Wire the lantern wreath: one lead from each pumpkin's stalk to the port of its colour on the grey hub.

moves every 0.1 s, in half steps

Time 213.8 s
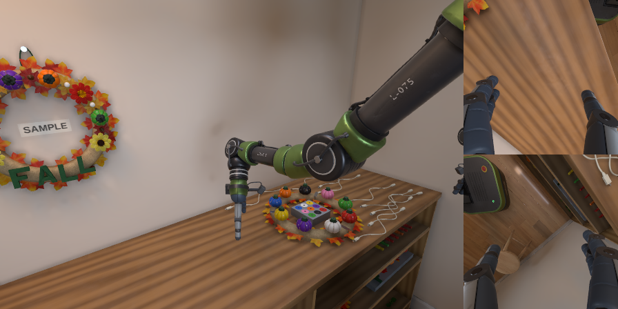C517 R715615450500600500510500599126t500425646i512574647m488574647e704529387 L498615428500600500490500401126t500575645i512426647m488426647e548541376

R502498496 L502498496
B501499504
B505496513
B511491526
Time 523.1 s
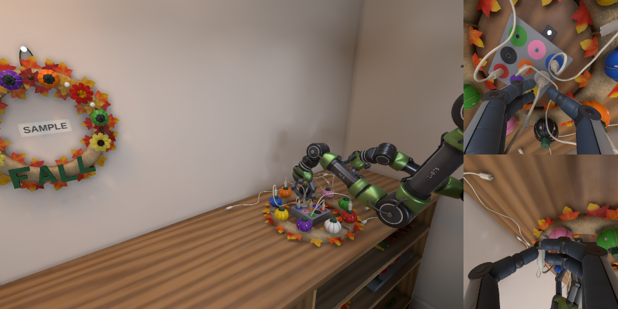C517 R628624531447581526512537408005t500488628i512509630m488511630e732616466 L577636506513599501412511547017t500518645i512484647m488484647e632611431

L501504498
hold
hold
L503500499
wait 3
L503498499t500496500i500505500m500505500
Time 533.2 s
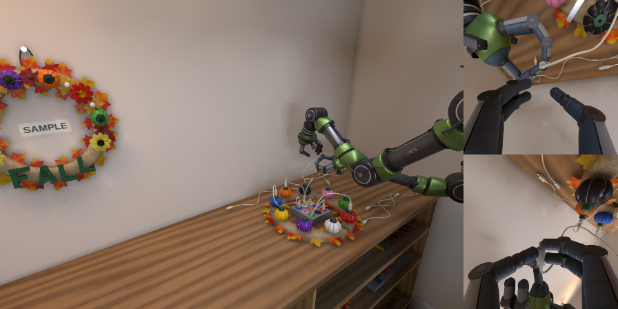C517 R602614550406520528481537409005t500488628i512509630m488511630e725614473 L600600553541583539409540511026t500522645i512479646m488479647e624590462

L522538457493502521500t500497500i500503500m500503500
L515526469496502516500t500493498i500505499m500506498
L509514484498500510500t500486494i500511496m500512496
Lt500501501i500499501m500499501
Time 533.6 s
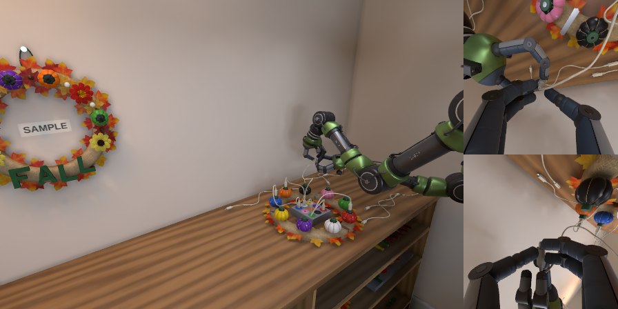C517 R603614550406520528481537409005t500488628i512509630m488511630e725614473 L602605549534587537406532511007t500511642i512487644m488488644e629595458

L503502497499500502500m500495502
R500498500 L501500498i500494502
hold
hold
Lt500496500i500504500m500505500
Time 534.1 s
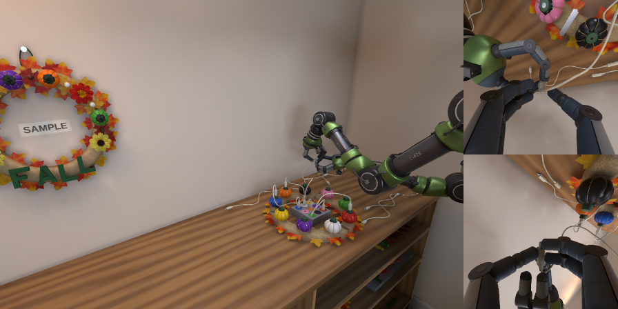C517 R602614550406520528481537409005t500488628i512509630m488511630e725614473 L602605549533587536406532511021t500519646i512481646m488481647e629595458

Lt500495500
Lt500495500i500505500m500505500
Lt500495500i500505500m500506500
Lt500495500i500505500m500505500
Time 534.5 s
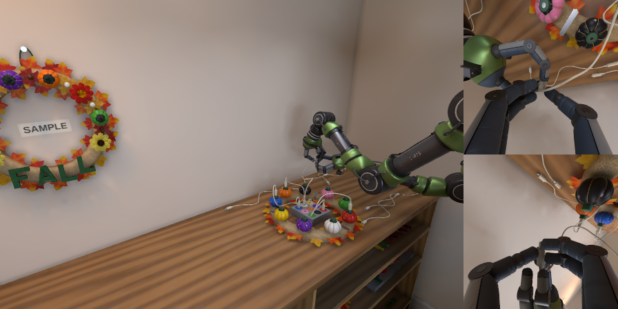C517 R602614550406520528481537409005t500488628i512509630m488511630e725614473 L602605549534587536406532511009t500513646i512487647m488488647e629595458

Lt500495500i500505500m500506500
Rt500507496m500490493 Lt500495500i500505500m500506500
Lt500499500i500505500m500506500
Lt500495498i500504499m500503499
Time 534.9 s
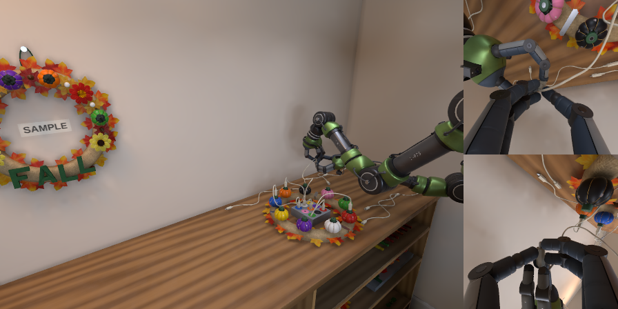C517 R602614550406520528481537409005t500488628i512509630m488511630e725614473 L602605549534587536406532511000t500510646i512491647m488495647e629595458

Lt500486493i500511495m500509495
Lt500477486i500518490m500516490
Lt500475485i500521489m500518490
Lm500515492
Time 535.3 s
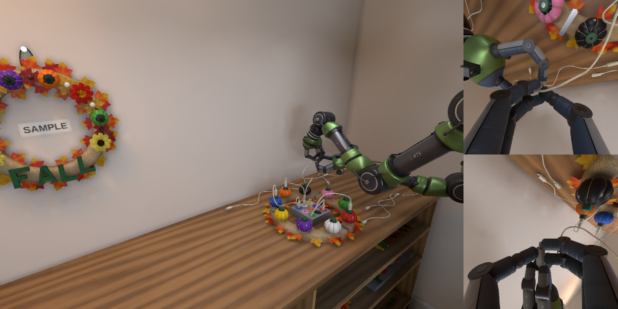C517 R603614550406520528481537409004t500488628i512509630m488511629e725614473 L602605549533587536406532510000t500506644i512491647m488501643e629595458

Lt500477486
hold
hold
L503498497500500500500
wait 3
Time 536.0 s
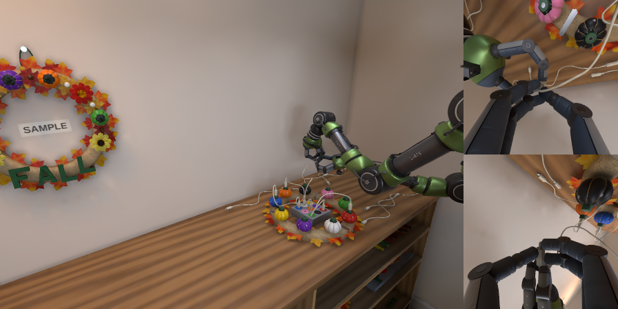C517 R603614550406520528481537409004t500488628i512509630m488511629e725614473 L602605549533587536406531510000t500505644i512491647m488501643e629595458

hold
L505498498m500512493
Lt500483490i500516492m500507496
Lt500497497i500505496m500495500
L504498500t500509501i500495499m500485503
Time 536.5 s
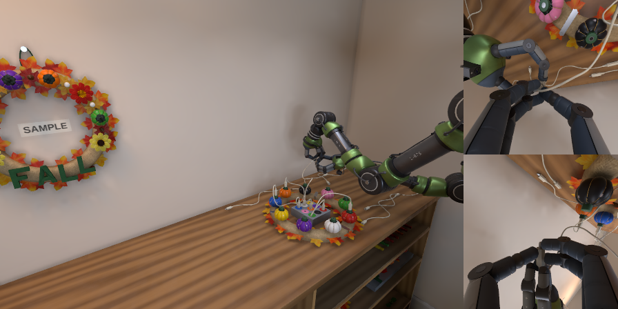C517 R603614550406520528481537409004t500488628i512509630m488511629e725614473 L602605549533587536406531510000t500506643i512491646m488500644e629595458

Lt500512502i500493500m500484503
Lt500512503i500492501
Rt500508496m500491495 Lt500507502i500495501
Lt500501501i500498501
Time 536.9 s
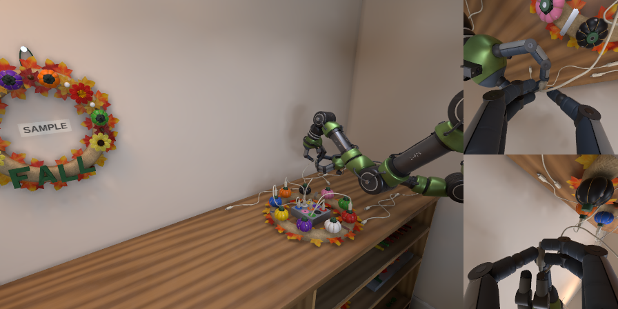C517 R602614550406520528481537409004t500488628i512509630m488511629e725614473 L602605549533587536406532510017t500518646i512484646m488484646e629595458

Lt500499500
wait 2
Lt500495500i500505500m500504500
L501498498t500494500i500506500m500505500
Lt500494500i500506500m500505500
Lt500494500i500506500m500505500
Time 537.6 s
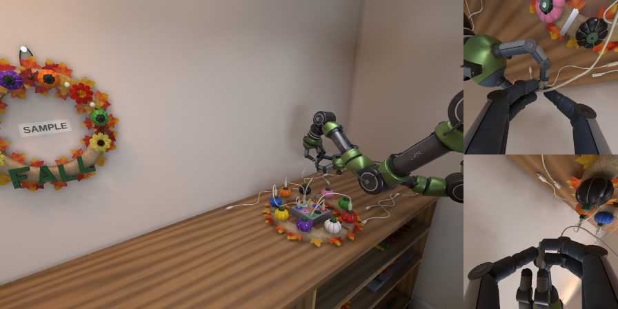C517 R602614550406520528481537409004t500488628i512509630m488511629e725614473 L602605549533587536406532510009t500513646i512488647m488487647e629595458

Lt500499499i500506499m500505500
Li500506499m500505500
Li500501499m500505500
Lt500493498i500505498m500503499
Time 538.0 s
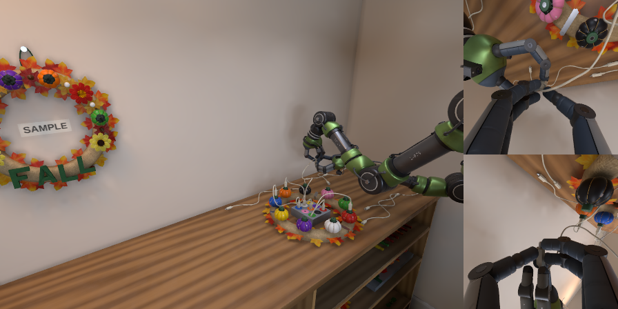C517 R602614550406520528481537409004t500488628i512509630m488511629e725614473 L602605549533587536406532510002t500512645i512492647m488493647e629595458

Lt500483493i500512494m500509495
Lt500477488i500518491m500514492
Lt500479488i500519490m500513492
Lt500477486i500521489m500512493
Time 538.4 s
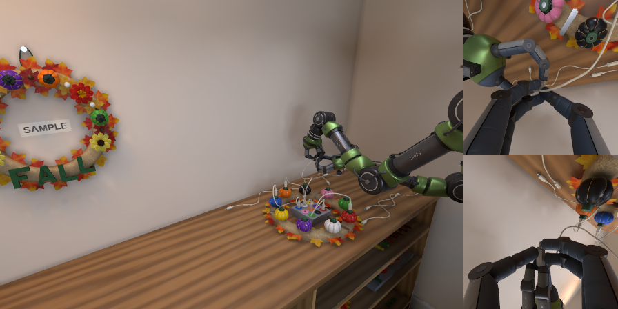C517 R603614550406520528481537409004t500488628i512509630m488511629e725614473 L602605549533587536406532510000t500506644i512492647m488500643e629595458

Li500522489
hold
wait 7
Rt500505497i500496497m500494497
Rt500501499i500499499m500499499
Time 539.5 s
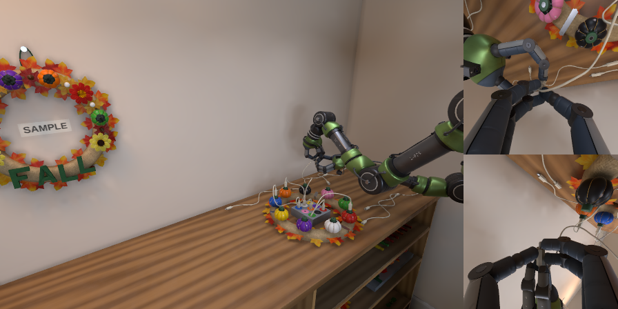C517 R603614550406520528481537409004t500488628i512509630m488511629e725614473 L602605549533587536406531510000t500506643i512492647m488501643e629595458

Rt500499500i500501500m500501500
Rt500498500i500502500m500502500
Rt500496500i500504500m500503500
Rt500494500i500508500m500505500
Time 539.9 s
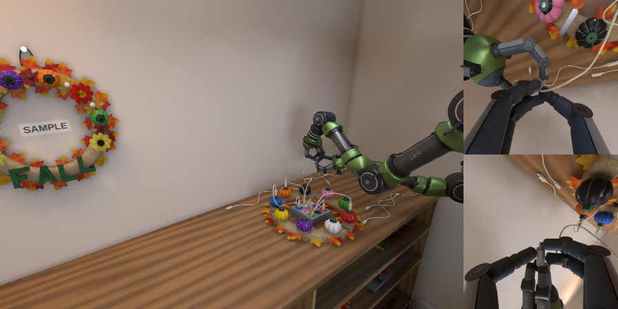C517 R603614550406520528481537409011t500485628i512512630m488514630e725614473 L602605549533587536406532510000t500506643i512492647m488501643e629595458

Rt500493501i500509501m500507501
Ri500506501m500504501
Rt500498501
Rm500501500
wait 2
R511500494
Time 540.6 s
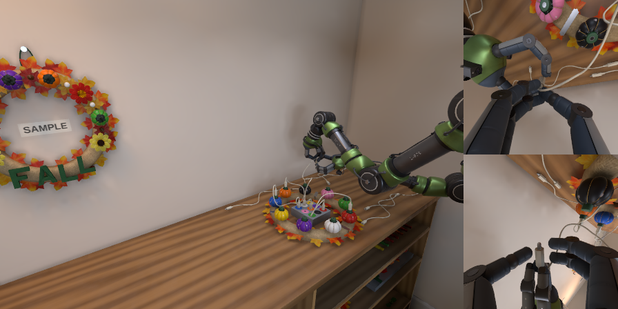C517 R602614550406520528481537409022t500480629i512519630m488519630e725614473 L602605549533587536406532510000t500505643i512491647m488501643e629595458

R539504484
R568510472501500498500 L499496491
R587514456500498494500 L496490472497504503500
R593518448499496487500 L491484449494508504500
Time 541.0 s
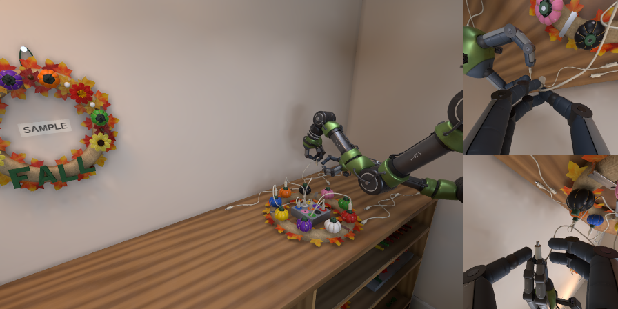C517 R612616546406522527482538409022t500480629i512519630m488519630e732616469 L602604547533587535406531511000t500505643i512491647m488501643e629595458

R583518446498494478500 L488482426493512506500
R569518449499494471500 L487482412491514505500
R557518450499492467500 L484486402491518507500
R553518451498490462500 L486488399491520507500
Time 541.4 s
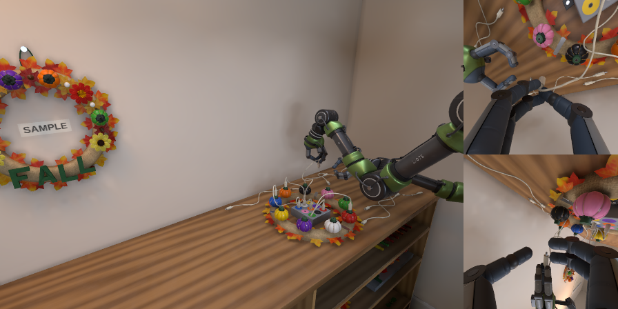C517 R623619538410536524491539408022t500480629i512519630m488519630e743618462 L600602533533590529406529517000t500505643i512491647m488501643e628598453

R551520450499488456500 L485492394490520509500
R549520449498486452500 L487492391490520509500
R545520449497486451500 L486494388493520512500
R542522450497486449500 L487496386498520516500
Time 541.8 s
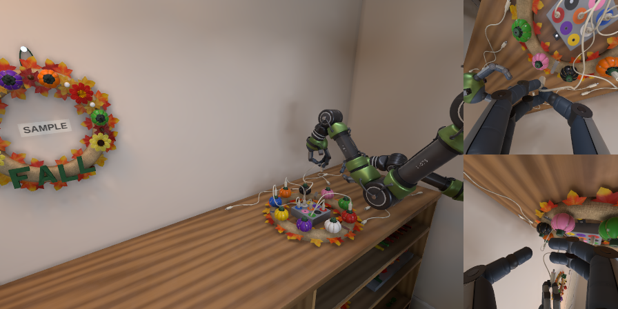C517 R631623531420557518506538408022t500480629i512519630m488519630e748618459 L597601516530593522407525526000t500505643i512491647m488501643e628603446

R539522453497486449500 L487500386499520517500
R536522454497486449500 L489502387499520519500
R535522456497486449500 L489502387499520519500
R535522456497486451500 L490504388497518518500
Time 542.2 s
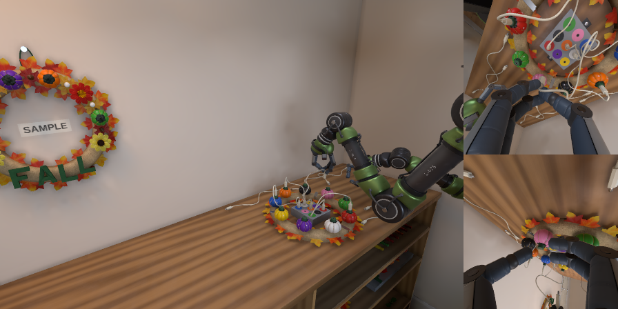C517 R637627524437577512523533408022t500480629i512519630m488519630e747618459 L595602499523596519408515536000t500505643i512491647m488501643e630609435

R535524458497486451500 L489508387496518516500
R533524457497486451500 L489512387492516514500
R531526457497486449500 L490514390491514511500
R530528458497488449500 L489518391490512509500
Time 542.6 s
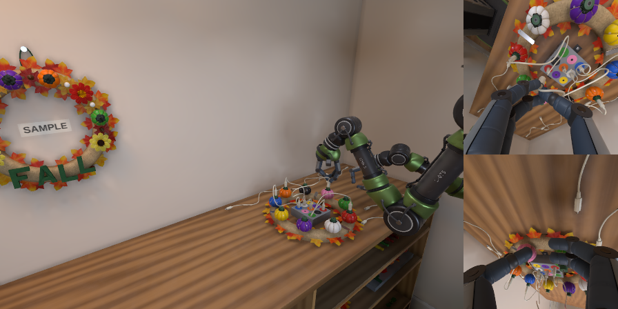C517 R642631518456590508535525410022t500480629i512519630m488519630e744618461 L593603483518597514410510543000t500505643i512491647m488501643e634613425

R530530458497488449500 L489524396490510504500
R529534460497488451500 L489530400488508502500
R528538460496488453500 L490538409488506497500
R528544460496490457500 L492546421486504492500
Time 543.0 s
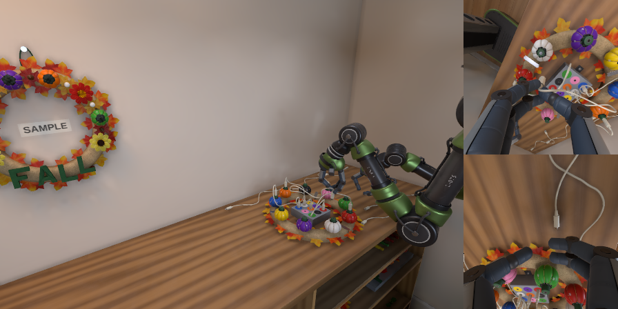C517 R648638511484599504547511413022t500480629i512519630m488519630e739617462 L591609466517598507412512546000t500505643i512491647m488501643e638616415

R526556463498492464500 L493552439486502488500
R521560470497494475500 L495552459488500486500
R515548480500496485500 L498538478
L502522490495500496500
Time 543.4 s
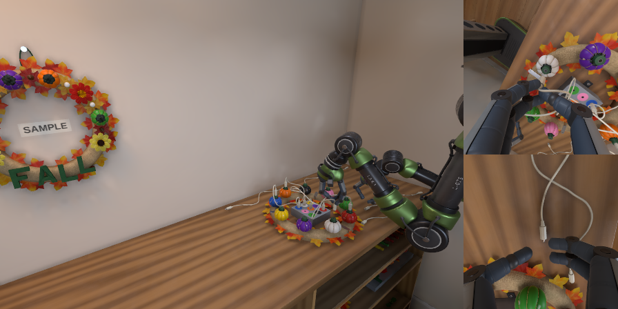C517 R651646506498600503551504414022t500480629i512519630m488519630e739617462 L590616459524597501413520546000t500505643i512492647m488501643e642617411

hold
R503502497
hold
hold
R503516499 L502512496504500506500
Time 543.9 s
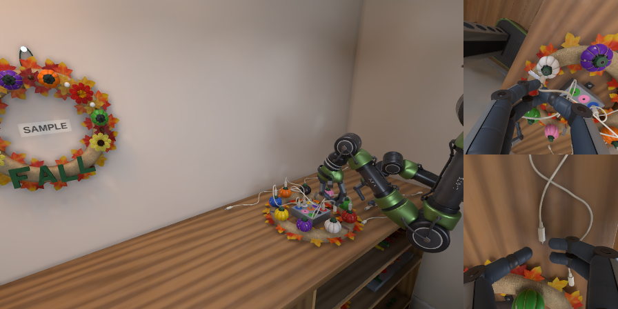C517 R651647506498600503551504414022t500480629i512519630m488519630e739617462 L590617459524597501414521546000t500505643i512492647m488501643e642617410

R503534499 L502524494507500514500
R504546500 L505530493
R503548499499502502500 L504526495
R503546499 L503522497
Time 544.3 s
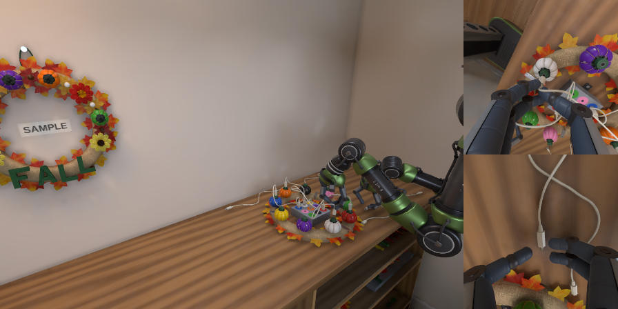C517 R651653506498600503551504414022t500480629i512519630m488519630e741618461 L590621458518598503413515546000t500505643i512491647m488501643e647618406

R503540499 L503522499
R503528499
R503514499500500500500
hold
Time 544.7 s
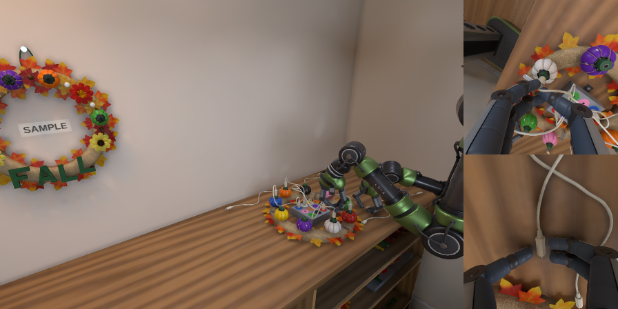C517 R651657506498600503551504414022t500480629i512519630m488519630e742618461 L590623458518598504413514546000t500505643i512491647m488501643e649618404

hold
hold
Rm500500501
Rt500500501i500500501
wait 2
Rt500503501i500496501m500496501 L500510500
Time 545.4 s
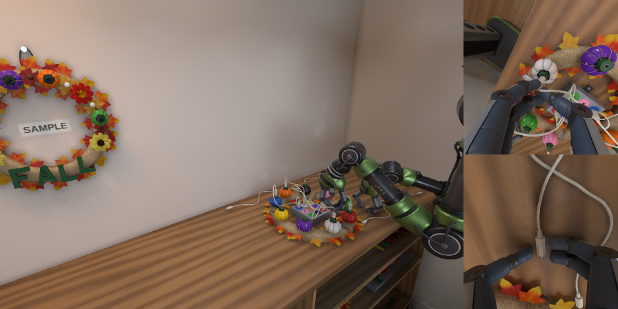C517 R651657506498600503551504414022t500480629i512519630m488519630e742618461 L591624458518598504413514546000t500505643i512491647m488501643e649618404

Rt500504500i500495500m500495500 L500518500
Rt500505500i500495500m500495500 L501528498
Rt500504500i500495500m500495500 L501532498
Rt500504500i500495500m500495500 L501528498
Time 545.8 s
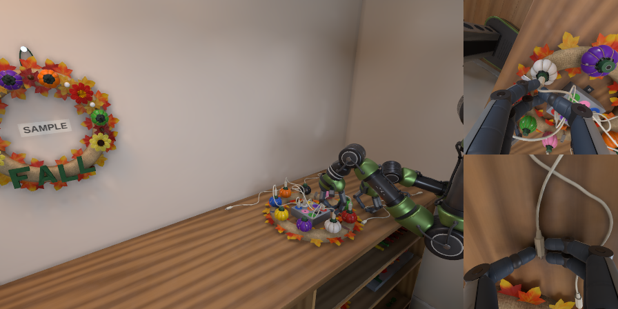C517 R652657506498600503551504414011t500485629i512513630m488513630e742618461 L590625458517598504412514546000t500505643i512490647m488501643e650618404

Rt500504501i500495500m500495500 L501524498501500498500
Rt500499501i500501500m500495500 L501514498
Rt500499500i500500501m500500501 L501504498
Rt500503498i500497498m500498498 L501498498
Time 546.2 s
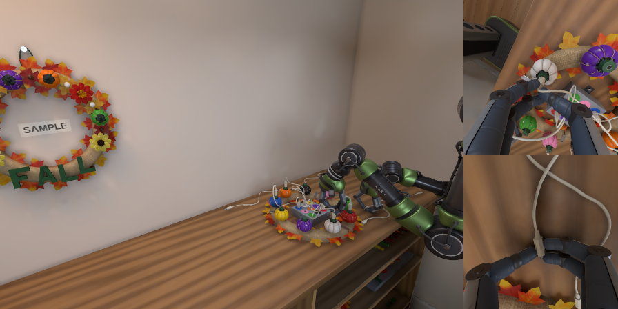C517 R652657506498600503551504414008t500486629i512512630m488510631e742618461 L590625459518598504413514547000t500505642i512490647m488501643e650618404

Rt500507496i500494497m500496497 L501494498
Rt500510494i500492496m500493496
Rt500509495m500494497
R501504498
Rt500508496
